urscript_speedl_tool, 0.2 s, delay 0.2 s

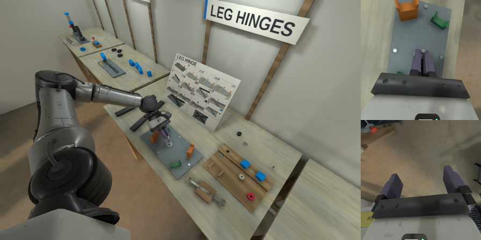R 264 389 -359, 0 100 0, 37 0 -93, 94. L -68 584 406, 47 71 -52, -74 0 -67, 6. Base. Head 68 49. Camera 647, 0 75 66, 100 0 0

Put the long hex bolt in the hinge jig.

speedl(in_tool([0.000, 0.000, 0.000, 0.00, 0.00, 0.00]), a=5) # right
rq_move(0) # right
speedl(in_tool([-0.012, -0.005, 0.009, 0.00, 0.00, 0.00]), a=5) # left
rq_move(255) # left
set_base([0.000, 0.000, 0.00])
set_head([0.00, 0.00])
